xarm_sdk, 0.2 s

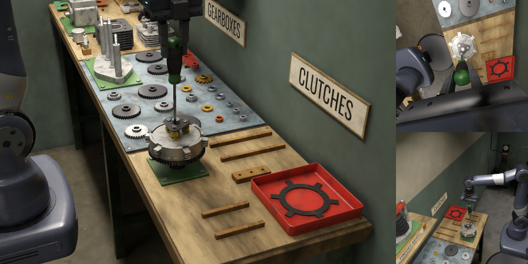R 433 82 312, -1 -1 -100, 100 2 -1, 31. Base. Camera 83 -880 715, 33 79 -51, 92 -39 0
arm.set_servo_cartesian([433.2, 81.7, 311.9, -179.4, 0.5, 91.4])
arm.set_gripper_position(239)
base.move(0.0, 0.0, 0.0)

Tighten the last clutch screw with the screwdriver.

arm.set_servo_cartesian([431.1, 82.6, 312.7, -179.4, 0.0, 120.4])
arm.set_gripper_position(164)
